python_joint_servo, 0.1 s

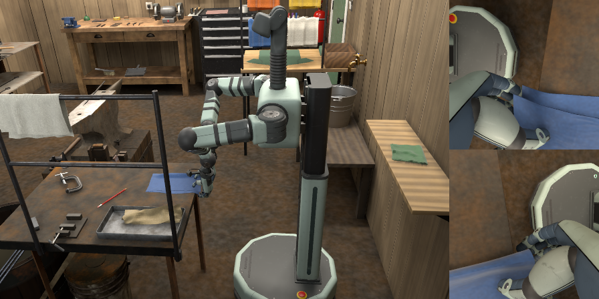R joints 87 22 55 110 44 24 140, 414 -60 709, 64 44 -63, -56 -29 -78, 40, tips 13 12 105, 17 64 106, 3 64 105, -10 64 102. L joints 87 14 54 108 45 24 148, 411 30 710, 66 -42 -63, 56 -28 78, 38, tips 13 -13 104, 17 -63 105, 4 -64 105, -11 -63 102. Torso joints 694. Base. Camera 61 1487 1724, 13 -87 -47, -99 -12 -4
right.servo_j([1.513, 0.376, 0.952, 1.924, 0.762, 0.415, 2.436])
right.gripper.move(0.040)
right.move_thumb(0.013, 0.012, 0.105)
right.move_index(0.017, 0.064, 0.106)
right.move_middle(0.003, 0.064, 0.105)
right.move_ring(-0.010, 0.064, 0.102)
left.servo_j([1.524, 0.244, 0.947, 1.887, 0.791, 0.419, 2.576])
left.gripper.move(0.038)
left.move_thumb(0.013, -0.013, 0.104)
left.move_index(0.017, -0.063, 0.105)
left.move_middle(0.004, -0.064, 0.105)
left.move_ring(-0.011, -0.063, 0.102)
torso.move(0.694)
base.move(0.000, 0.000, 0.000)

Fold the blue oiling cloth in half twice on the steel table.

right.servo_j([1.503, 0.393, 0.943, 1.952, 0.725, 0.475, 2.417])
right.gripper.move(0.035)
right.move_thumb(0.013, 0.015, 0.105)
right.move_index(0.017, 0.061, 0.105)
right.move_middle(0.003, 0.063, 0.105)
right.move_ring(-0.010, 0.061, 0.102)
left.servo_j([1.515, 0.252, 0.937, 1.908, 0.768, 0.473, 2.569])
left.gripper.move(0.034)
left.move_thumb(0.013, -0.016, 0.104)
left.move_index(0.017, -0.061, 0.105)
left.move_middle(0.004, -0.063, 0.105)
left.move_ring(-0.011, -0.062, 0.102)
